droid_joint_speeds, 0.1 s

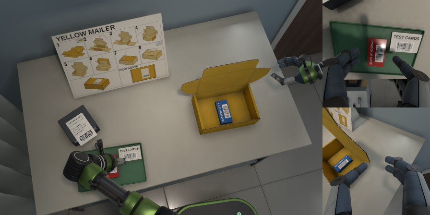R joints 20 27 56 56 -108 10, 654 -229 983, 51 57 -65, 74 -67 -1, 40, tips 0 -29 145, 12 28 147, -12 28 146. L joints 48 8 78 34 -109 44, 403 470 867, 16 0 -99, 2 -100 0, 75, tips 0 47 146, 12 -46 147, -12 -46 147. Torso joints 778. Base. Camera 158 316 2144, 33 -6 -94, -14 -99 1

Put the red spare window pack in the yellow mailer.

[0.00, 0.00, -0.01, 0.00, 0.00, 0.00, 0.68, 0.000, 0.000, 0.000, 0.000, 0.000, 0.000, 0.000, 0.000, 0.000, 0.01, 0.01, -0.10, -0.02, 0.07, -0.06, 0.41, 0.000, -0.026, 0.000, 0.000, 0.022, 0.000, 0.000, 0.027, 0.000, 0.000, 0.000, 0.000, 0.00]
